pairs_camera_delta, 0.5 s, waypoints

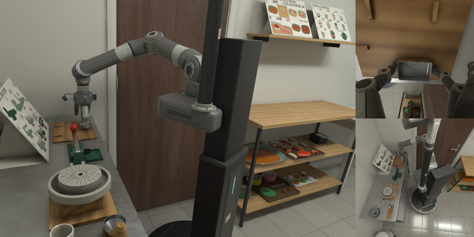R -503 19 1346, -8 94 32, -43 -32 84, 93, tips 0 -62 176, 30 124 157, 0 55 178, -30 125 157. Base. Camera 529, 8 -94 -32

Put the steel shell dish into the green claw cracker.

position x=+0 y=-1 z=+0 rotation rx=+0.0 ry=+0.0 rz=+0.1 grip=-15 thumb thumb_x=+0 thumb_y=+7 thumb_z=+0 index index_x=+0 index_y=+0 index_z=+0 middle middle_x=+0 middle_y=-9 middle_z=-1 ring ring_x=+0 ring_y=+0 ring_z=+0 | base forward=+0 left=+0 turn_left=+0.0
